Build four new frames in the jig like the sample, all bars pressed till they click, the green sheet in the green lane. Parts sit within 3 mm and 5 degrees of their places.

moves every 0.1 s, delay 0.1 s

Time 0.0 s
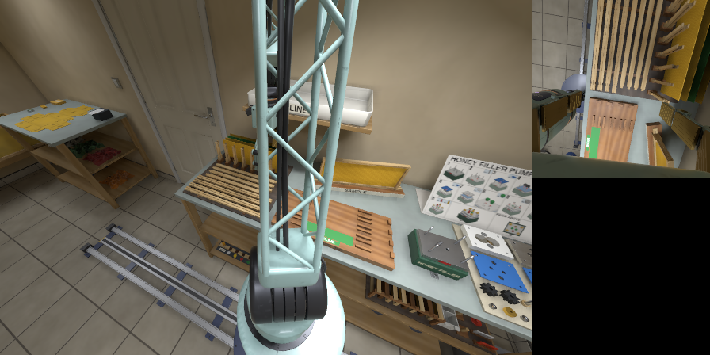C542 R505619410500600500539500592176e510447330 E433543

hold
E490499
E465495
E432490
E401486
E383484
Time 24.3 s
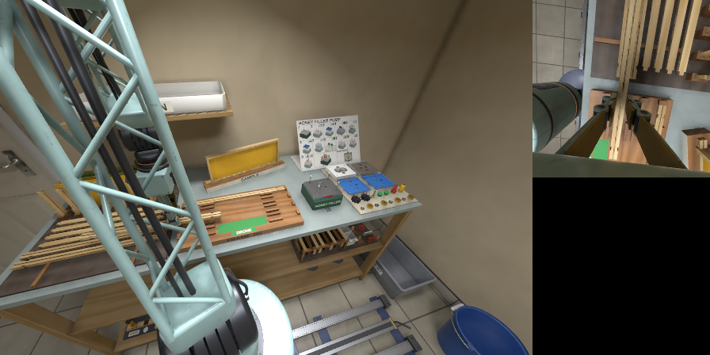C537 R419634364497600498475501597021e454448314 E394537

R550501525
R551502526
R551502526501499497500
R552502526
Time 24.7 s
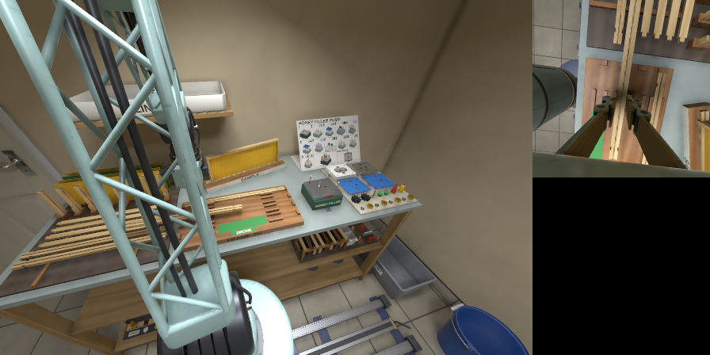C537 R439635374497600499475501597021e462449318 E394537

R552502526
R551503526
R551503526
R551503525
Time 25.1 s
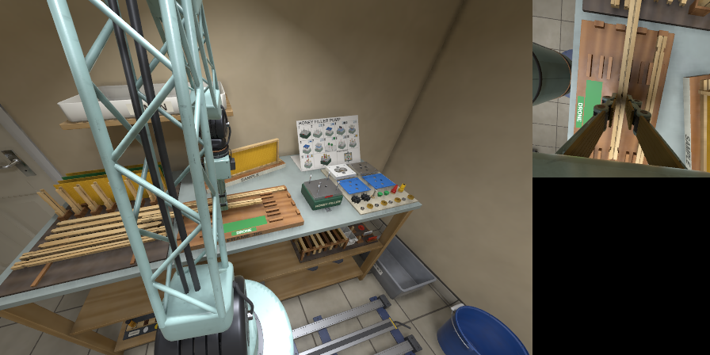C537 R458635384496600499474500597021e471450325 E394537

R548502524
R543502522
R535503519
R528504515
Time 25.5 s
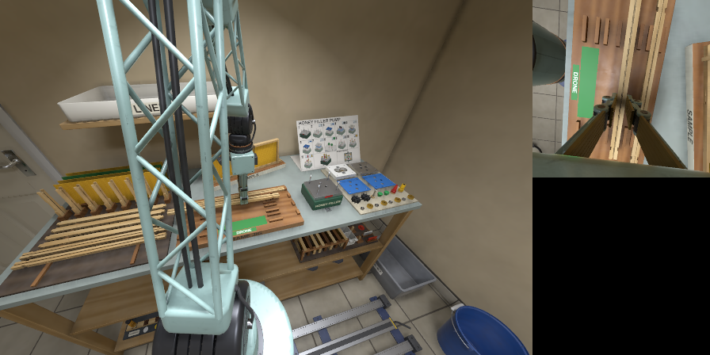C537 R480636395497600499474500597021e480452332 E394537

R518506510501500497500
R511507506
hold
R502501501
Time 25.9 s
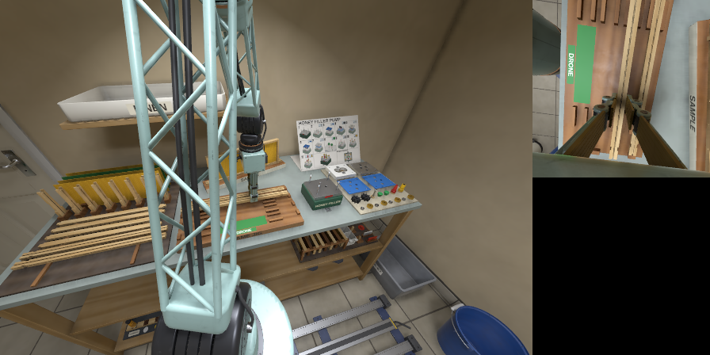C537 R488638399499600499474500597021e483454337 E394537

R500500500
hold
hold
hold
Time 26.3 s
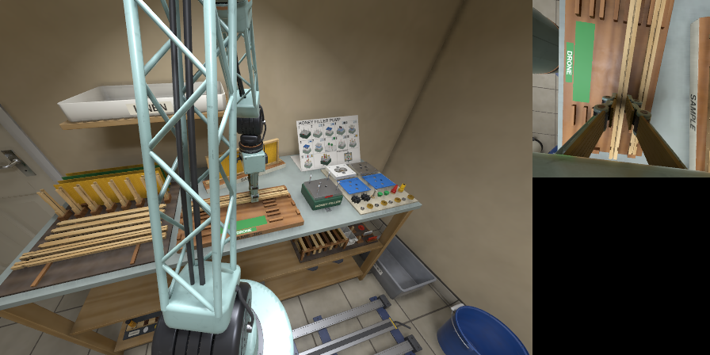C537 R489639399500600500474500597021e483454337 E394537

R500504500
R500508500
R500511500
R500511500
